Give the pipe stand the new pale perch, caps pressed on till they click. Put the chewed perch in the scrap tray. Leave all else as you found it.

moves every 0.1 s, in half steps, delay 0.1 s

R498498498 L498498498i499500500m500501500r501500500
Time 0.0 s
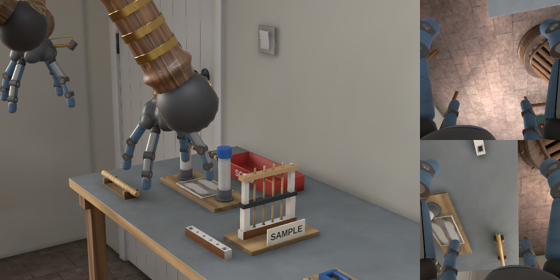C516 R474636653500600500408500538195t500390679i609500679m500609679r391500679e488571550 L380610730500600500592500462195t500610679i610500679m500390679r390500679e399547627

R490492506500496500500t500506500i494500500m500494500r506500500 L506500490500498500500t500494500i494500500m500506500r506500500
R477486517500490500500t500512500i489500500m500489500r511500500 L519504477500496500500t500488500i488500500m500512500r512500500
R461476531500482500500t500511500i489500500m500489500r511500500 L533510461500494500500t500489500i488500500m500512500r512500500
R446466542500474498500t500508500i489500500m500489500r511500500 L548514446500490500500t500492500i489500500m500511500r511500500
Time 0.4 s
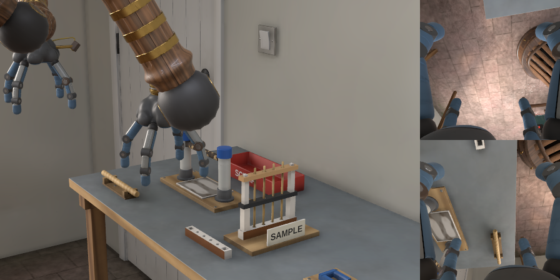C516 R469633657500600500405500531178t500401679i599500679m500599679r401500679e490570555 L384611725500600500594500465177t500599679i598500679m500402679r402500679e400548622

R438460550500470498500t500505500i489500500m500489500r511500500 L554516440500488500500t500494500i489500500m500511500r511500500
R434460552502470500500t500505500i489500500m500489500r511500500 L556516440500490500500t500495500i489500500m500511500r511500500
R434458554502468502500t500506500i489500500m500489500r511500500 L546512450498492498500t500494500i489500500m500511500r511500500
R434458556502468500500t500507500i489500500m500489500r511500500 L531508463498494498500t500493500i489500500m500511500r511500500
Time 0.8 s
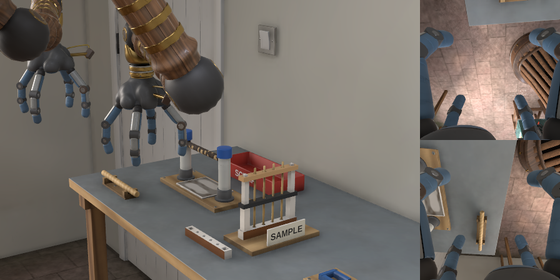C516 R456625669500600499400500507157t500409679i585500679m500585679r415500679e492566572 L397614713500600500596500472156t500591679i585500679m500415679r415500679e403549608

R436460554502470500500t500508500i489500500m500489500r511500500 L517506479t500492500i489500500m500511500r511500500e510492486
R438462550502470500500t500509500i489500500m500489500r511500500 L504502492500498500500t500491500i489500500m500511500r511500500
R451468540502476500500t500509500i489500500m500489500r511500500 Lt500491500i488500500m500512500r512500500
R465478527500484502500t500509500i488500500m500488500r512500500 Lt500491500i488500500m500512500r512500500
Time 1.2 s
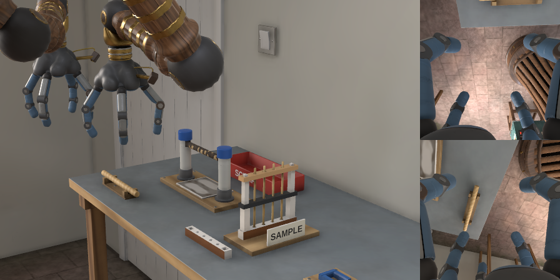C516 R443617680501600500401501485132t500420679i572500679m500572679r428500679e491559589 L399615710500600500597500474131t500580679i571500679m500429679r429500679e404549605

R480486513500490502500t500509500i488500500m500488500r512500500 Lt500491500i488500500m500512500r512500500
R492494504t500509500i488500500m500488500r512500500 L498498496t500491500i488500500m500512500r512500500
Rt500510500i488500500m500488500r512500500 Lt500489500i488500500m500512500r512500500
Rt500512500i487500500m500487500r513500500 Lt500488500i487500500m500513500r513500500
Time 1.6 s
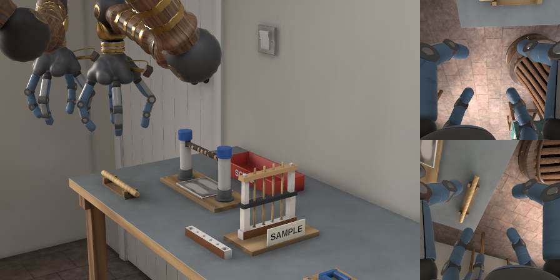C516 R440615682500600500402500481102t500434679i555500679m500555679r445500679e491557592 L399615710500600500597500474100t500565679i554500679m500446679r446500679e404549605

Rt500512500i487500500m500487500r513500500 Lt500488500i487500500m500513500r513500500
R498498500t500513500i487500500m500487500r513500500 Lt500487500i487500500m500513500r513500500
Rt500513499i494500499m500494499r506500499 L496498500t500487500i494500500m500506500r506500500
R496496498t500513499i494500499m500494499r506500499 L494498498t500487500i495500500m500505500r505500500
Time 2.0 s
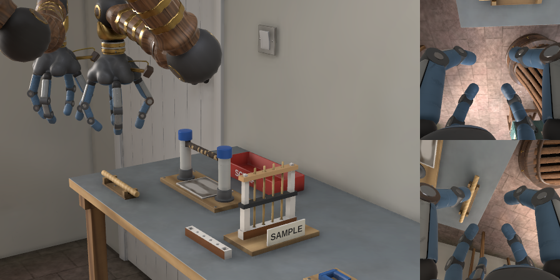C516 R440615682500600500402500481075t500449679i543500679m500543679r457500679e491557592 L399615710500600500597500474073t500551679i542500679m500458679r458500679e404549605

Rt500506499i498500499m500498499r502500499 L494498498t500498499i496500499m500504499r504500499
Rt500509497i482500494m500482494r518500494 Lt500490496i482500493m500518493r518500493
Rt500502500i499500500m500499500r501500500 Lt500496500i499500500m500501500r501500500
Rt500502501 Li504500502m500496502r496500502
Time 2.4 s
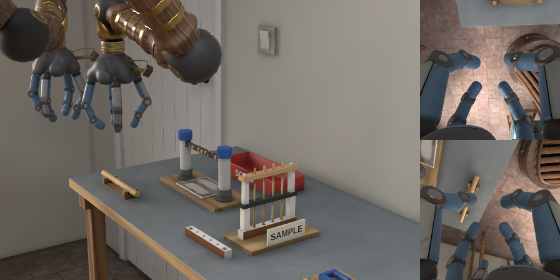C516 R440615682500600500402500481054t500459677i532500676m500532676r468500676e491557592 L399615710500600500597500474052t500540677i531500676m500469676r469500676e404549605

Rt500501502 Li507500503m500493503r493500503 B501500499
Rt500505498i492500497m500492497r508500497 Lt500499500i504500501m500496501r496500501 B505501494
Rt500517493i474500489m500474489r526500489 B512502484
Rt500500501i503500501m500503501r497500501 B520503473
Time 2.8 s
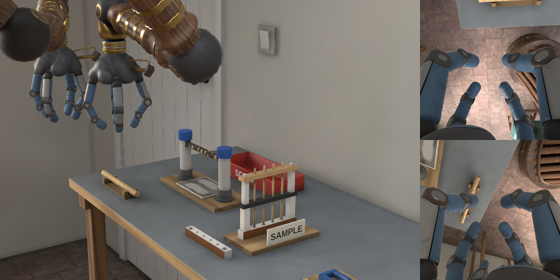C516 R444615682500600500401500483043t500466676i528500674m500528674r472500674e492557592 L402615711500600501596500472060t500540679i539500679m500461679r461500679e406549607

B528504464
B534505457
Rm500506502 B538505451
Rt500499500 B540505447
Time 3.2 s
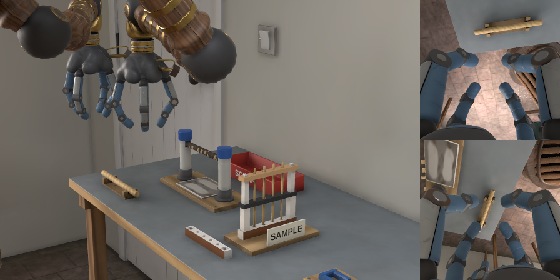C516 R465615687500600500400500496059t500461679i539500678m500539678r461500678e501557590 L428615721500600500592500460060t500540679i540500679m500460679r460500679e418549616

B541505445
B540505446
B538505450
B534505455
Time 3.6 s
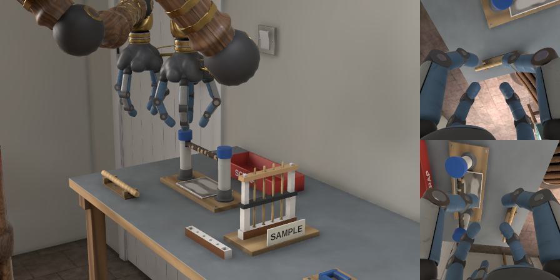C516 R491615686500600500401500513060t500460679i540500679m500539679r460500679e511558585 L461615726500600500584500445060t500540679i540500679m500460679r460500679e433549624

B528504462
B522503471
B514502481
B506501491
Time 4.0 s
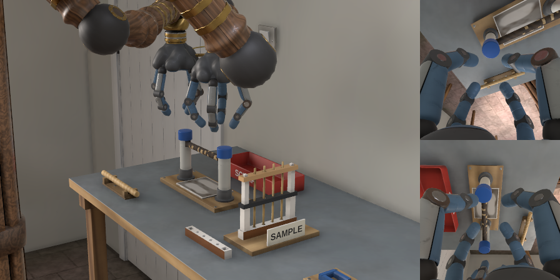C516 R507615684500600500402500522060t500460679i540500679m500539679r460500679e517558581 L480615727500600500578500438060t500540679i540500679m500460679r460500679e443549628

hold
hold
hold
hold
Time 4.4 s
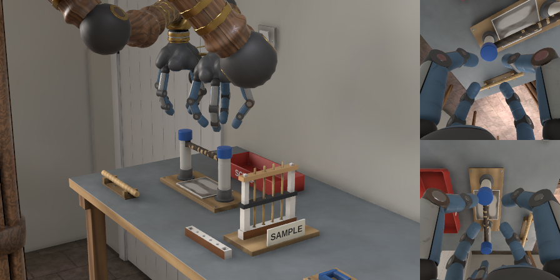C516 R506615683500600500402500522060t500460679i540500679m500539679r460500679e517558581 L479615726500600500578500437060t500540679i540500679m500460679r460500679e443549628

hold
R500500502
hold
hold
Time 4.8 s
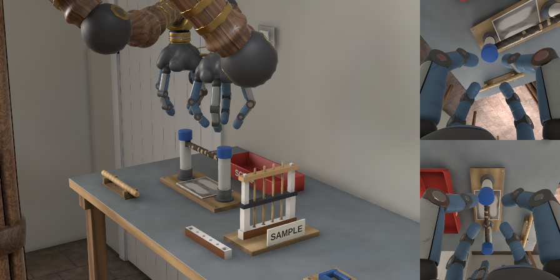C516 R507615684500600500402500522060t500460679i540500679m500539679r460500679e517557581 L480615726500600500578500437060t500540679i540500679m500460679r460500679e443549628

hold
L496498500
R498498500e504502506 Le506504506
Re506508506 Le508508506
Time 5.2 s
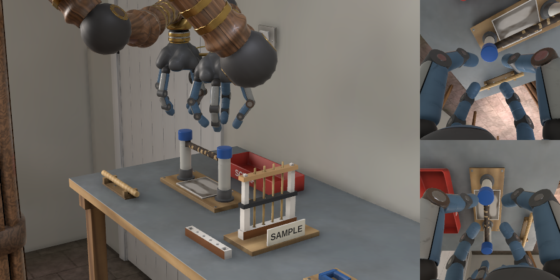C516 R507615684500600500402500522060t500460679i540500679m500539679r460500679e517558581 L480615726500600500578500437060t500540679i540500679m500460679r460500679e443549628

Re508514508 L498498500e510512506
Re508516508 L498496500e510516504
R496496500e510520510 Le512520506
Re510522510 Le514522506
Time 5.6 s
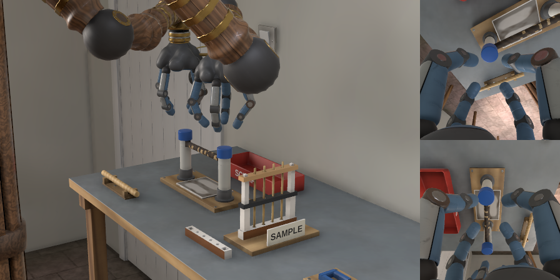C516 R507615684500600500403500522060t500460679i540500679m500539679r460500679e518562582 L480615726500600500578500437060t500540679i540500679m500460679r460500679e445553628

Re512524512 Le514524506
Re512526512 Le514524506
Re511526514 Le516524507
Re511526514 Le516524507
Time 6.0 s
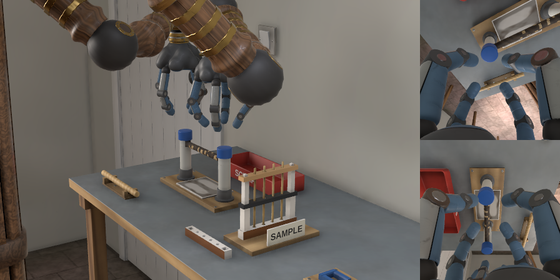C516 R507615684500600500403500522060t500460679i540500679m500539679r460500679e521568584 L480615726500600500578500437060t500540679i540500679m500460679r460500679e447559628

Re511526514 Le514526508
Re511524514 Le514524508
Re512522512 Le514522508
Re510520512 Le512520508
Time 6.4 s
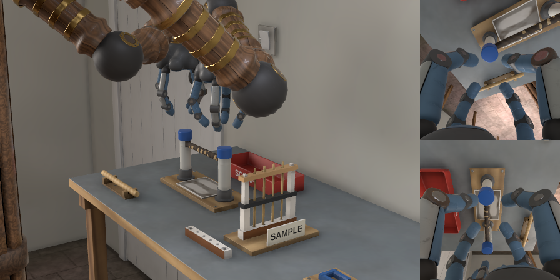C516 R507615684500600500403500522060t500460679i540500679m500539679r460500679e523574586 L480615726500600500578500437060t500540679i540500679m500460679r460500679e450565628

Re508518512 Le512516508
R498500502e506514510 L496500500e510512506
Re506510508 Le508510506
R496500500 L498500500
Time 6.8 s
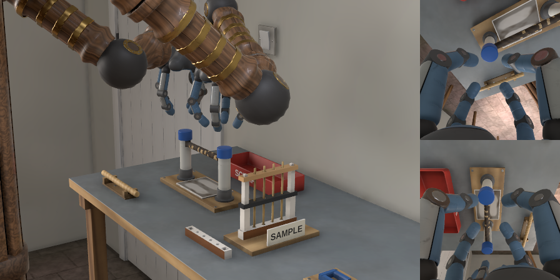C516 R507615684500600500402500522060t500460679i540500679m500539679r460500679e524578587 L480615726500600500578500437060t500540679i540500679m500460679r460500679e451568628

hold
hold
hold
hold
R502518500e512492496 L502518502e510490500
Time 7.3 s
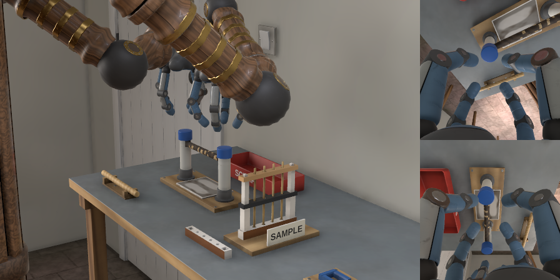C516 R507615684500600500402500522060t500460679i540500679m500539679r460500679e524578587 L480615726500600500578500437060t500540679i540500679m500460679r460500679e451568628

R506536500e522482489 L506536502e514482497
R510546500e528472487 L512546500500502500500e506492500
R510550502e532466487 L512550500
R504548500502502500500e526472491 L504548502
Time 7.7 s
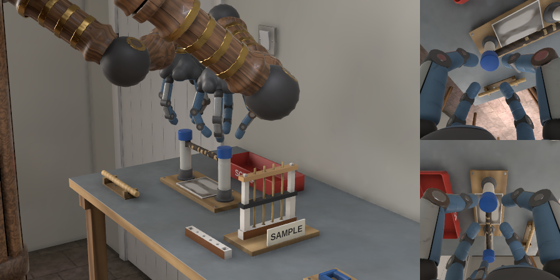C516 R509625684500600499402500522060t500460679i540500679m500539679r460500679e530573584 L483625727500600500577500437060t500540679i540500679m500460679r460500679e452567628

R498540500e510490494 L498542502
R496534500500500500500 L496536500
R496530498 L496530498
R498516500 L498516498
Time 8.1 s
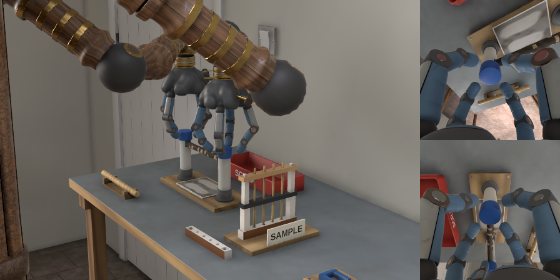C516 R509633684500600499403500523060t500460679i540500679m500539679r460500679e531572583 L483633727500600500577500437060t500540679i540500679m500460679r460500679e450570628

R498504500 L498504500
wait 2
Rt500503500i498500500m500497500r502500500 Lt500498500i497500500m500503500r503500500
Rt500505500i496500500m500495500r504500500 Lt500496500i494500500m500506500r506500500
Rt500505500i496500500r504500500 Lt500496500
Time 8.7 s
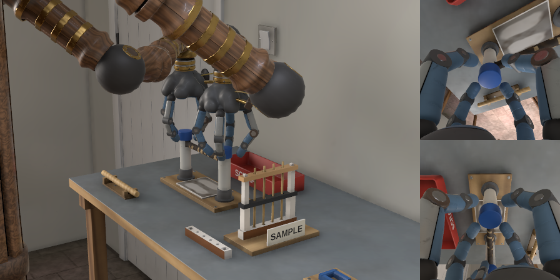C516 R509634684500600500403500523057t500462679i539500679m500538679r461500679e531573583 L483634727500600500577500437058t500539679i538500679m500462679r462500679e450571628

Rt500505500i496500500m500495500r504500500 Lt500496501i494500500m500506500r506500500
Rt500505500i496500500m500495500r504500500 Lt500496501i494500500m500506500r506500500
Rt500505500i496500500m500495500r504500500 Lt500495500i494500500m500506500r506500500
Rt500505500i496500500m500495500r504500500 Lt500494500i494500500m500506500r506500500
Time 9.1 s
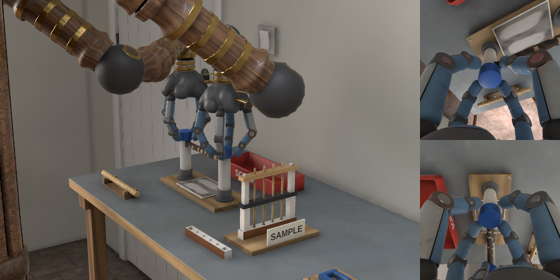C516 R509634684500600500403500523044t500469679i534500679m500532679r466500679e531573583 L483634727500600500577500437045t500533679i531500679m500469679r469500679e450571628

Rt500505500i496500500m500495500r504500500 Lt500494500i494500500m500506500r506500500
Rt500505500i496500500m500495500r505500500 Lt500494499i494500499m500501499r501500499
Rt500503500i495500500m500499500r505500500 Lt500494499i499500499
Rt500500499i495500500m500500499r505500500 Lt500492496i487500494m500514494r514500494
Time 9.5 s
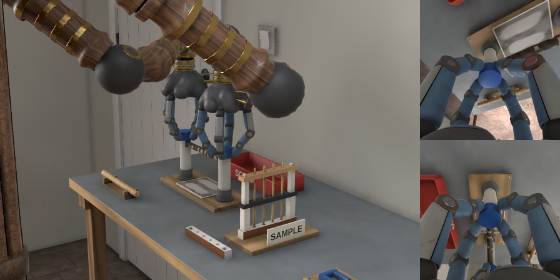C516 R509634684500600500403500523036t500473680i529500679m500528680r471500679e531573583 L483634727500600500577500437036t500527679i527500680m500471680r471500680e450571628

Ri495500500r500500499 Lt500479488i468500481m500534481r534500481
Rt500508496i491500496m500488495r510500495 Lt500473483i458500472m500543472r543500472
Rt500523488i471500482m500468482r531500482 Lt500472482i459500471m500542471
Rt500530482i462500473m500459473r540500473 Li458500470m500543470r542500471
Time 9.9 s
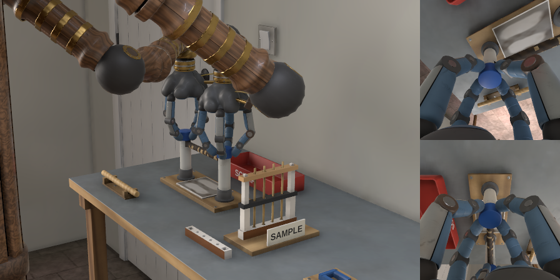C516 R509634684500600500403500523033t500475678i525500678m500527678r473500678e531573583 L483634727500600500577500437031t500525678i525500679m500474679r474500679e450571628

Rt500528483m500460474r539500474 Lt500469479i454500465m499547465r546500466
R496494500i463500475 L496494500t500466476i450500460m499551460r550500460
R496476500 L496474500t500464474i448499457m499553457r552500457
R498454500t500529482i461500473m500459472r540499473 L496452500
R500432496e522470509 L498440502498504500500
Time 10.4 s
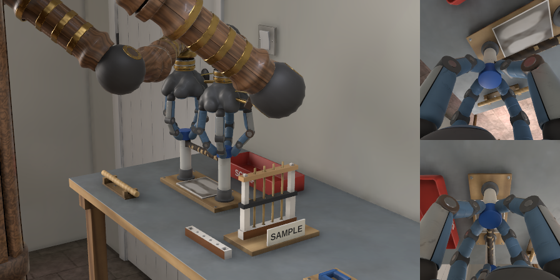C516 R510631684500600500403500523032t500476678i525500678m500527678r474500678e532571583 L483631727500600500577500437031t500524678i525499678m499474679r474500678e451569627

R506424490t500527484i463500475m499461474r538499475e544438504 L502444508498508500500i449501457m501552457
R523438471t500529482i461500472m499459472r540499472e559420480 L507472528500512500500
R542462449t500532479i457500467m500454467r544499467e548438452 L516504549500516500500t500465475i448504457m505553457r551497458
R556482436t500535475i453500462m500450461r548500462e531470427 L524528569500520500500m508553457
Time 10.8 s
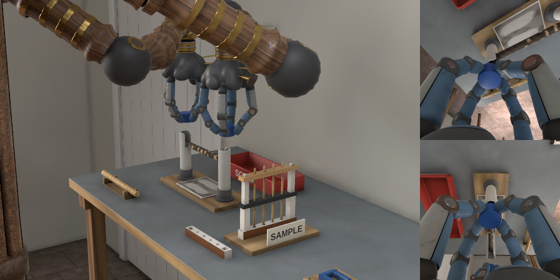C516 R513617680501600500403501523031t500476678i525500678m500527678r474500678e542558578 L485622731500600500572500431030t500524678i525496678m494474678r475503678e454566634

R563492426t500535476i454500463m500451462r548500463 L527540581500524500500
R565496424t500532479i458500468m500455467r544499468 L527554583500526498500i448506457r551495458
R565494424i457499468 L525562579502528496500
R563492424t500531480m499455467 L520576567502528496500i448501457m499553457r552499458e491506580
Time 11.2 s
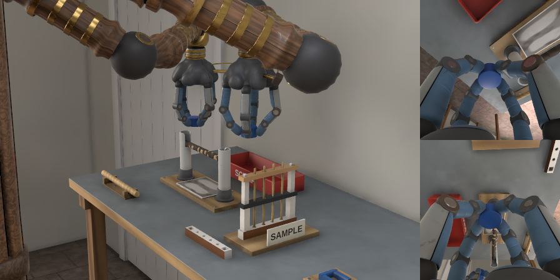C516 R528615664500600500403500523031t500476678i525500678m500527678r474500678e544556558 L491633749499600499559500419031t500524678i526501679m503474679r475498678e455567654

R563492424t500527484i463500475m499461474r538499475 L514588551502528498500r550502459e486510570
R561494426 L509596530502528498500i447498456m495553457e476520555
R556496432 L503598516502526496500e473526541
R542496449 L500584506502520496500
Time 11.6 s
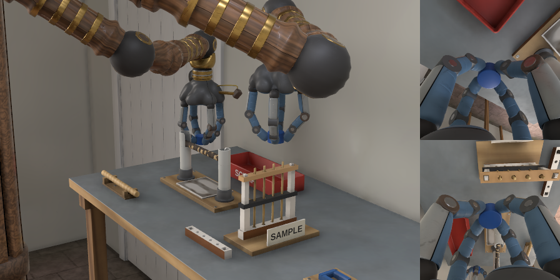C516 R543614647500600500403500523032t500476678i525500678m500527678r474500678e544554541 L495653759498600499540500408031t500524678i526502679m504474679r476496678e450570666

R527496467 L496566500502512496500i447498456m495553457r549504460
R513496484 L498546498502506496500
L496530500500502498500
Li447497456m495553457r550505460
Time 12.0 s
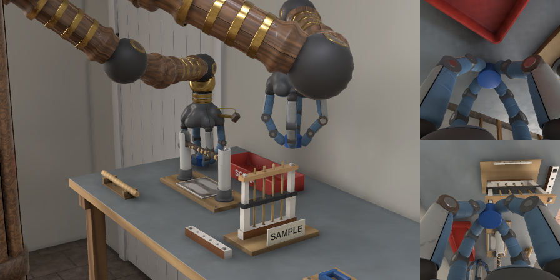C516 R548614641500600500403500523032t500476678i525500678m500527678r474500678e543553537 L495666759500600500532500405031t500524678i526501679m504474679r476497678e447573669

L496502498
L498502496
hold
Lt500473482i458498469m497543470r541503471
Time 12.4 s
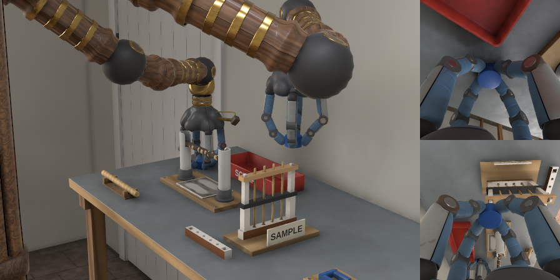C516 R548614641500600500403500523032t500476678i525500678m500527678r474500678e543553537 L495667759500600500532500405031t500524678i525500679m502474679r475498679e447574668

Lt500490495i484499492m499516492r516501492
R496498500 Lt500501500i500501500m501500500r500499500
Lt500501500i501500500m501499500r500499500
L496502500t500501500i502500500m501499500r500500499
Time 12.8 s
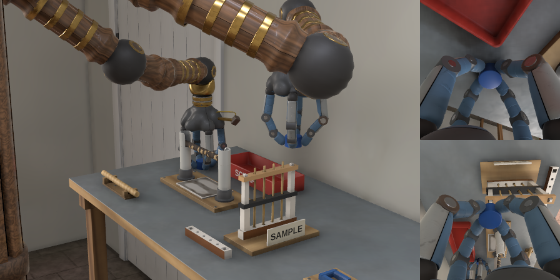C516 R548614641500600500403500523032t500476678i525500678m500527678r474500678e543553537 L495667759500600500532500405035t500527678i527501679m501472679r473498679e447573669

Lt500501499m501498499r499500499
Lt500505499i506500499m500494499r494500499
Lt500508500i509499500m499492500r492501500
Li510499500m498492500r492502500
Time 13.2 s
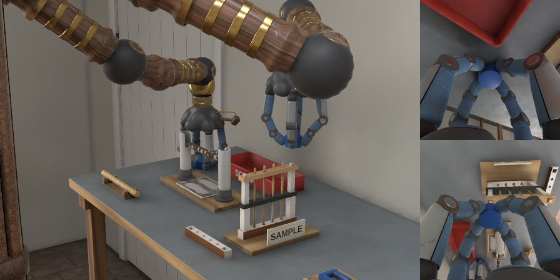C516 R548614641500600500403500523032t500476678i525500678m500527678r474500678e543553537 L495667759500600500532500405042t500531678i530501678m502469678r470498678e447574669

Lt500502501i508499501m498494501r493503501
L496496498m498496501
L496478500t500497499i495500498m499505498r505501498
L498454500500502500500t500491496i483500494m500516494r517500494
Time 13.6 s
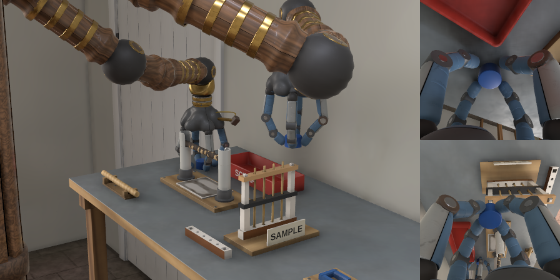C516 R548614641500600500403500523032t500476678i525500678m500527678r474500678e543553537 L495665759500600500532500405050t500534678i537500678m499464678r464501678e447573668

L498424500500506500500t500486493i475500489m501524489r525499489
L498404498500512500500t500503501i504500502m501496502r496499502e524474487
L498396496500516500500t500509504i512500506m500488506e526470487
L496396490500518502500t500510505r485500507e522472489
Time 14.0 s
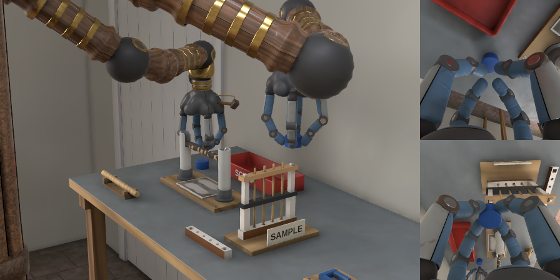C516 R548614641500600500403500523032t500476678i525500678m500527678r474500678e543553537 L495649759501600500526500403034t500528676i525500675m500475675r475500675e451570663

L497400474500522502500e517480479
Rt500527484i463499474m499461475 L498410452498524502500e513488462
L499432426498524502500e506500444
L499456408498524502500
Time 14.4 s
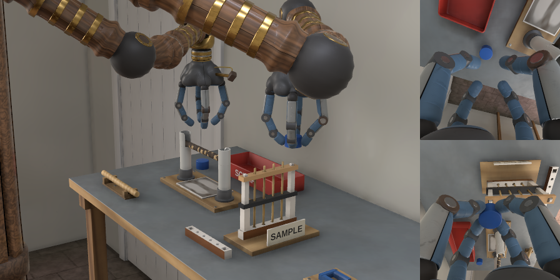C516 R548614641500600500403500523032t500476678i525500678m500527678r474500678e543553537 L495628751501600500509500400049t500535679i534500679m500466679r465500679e454568652

L500478396498522502500
L500494392498520502500
L500502392500518502500e483510415
L500504396498518502500e491490408
